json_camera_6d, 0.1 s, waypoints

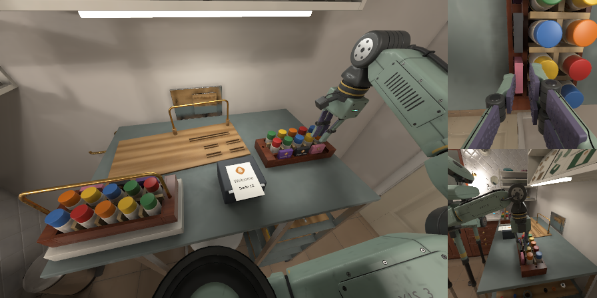R 331 -49 504, -2 68 73, -20 -72 67, 16. Base. Head -8 43. Camera 421, 0 -73 -68
{"arm": {"position": [0.331, -0.049, 0.504], "rotation": [-0.979, 0.136, -0.152, -0.203, -0.718, 0.665], "gripper": 0.016}, "base": [0.000, 0.000, 0.000], "head": [-0.134, 0.752]}

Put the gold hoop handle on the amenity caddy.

{"arm": {"position": [0.266, -0.071, 0.514], "rotation": [-0.976, 0.139, -0.166, -0.211, -0.789, 0.577], "gripper": 0.022}, "base": [0.000, 0.000, 0.000], "head": [-0.134, 0.752]}
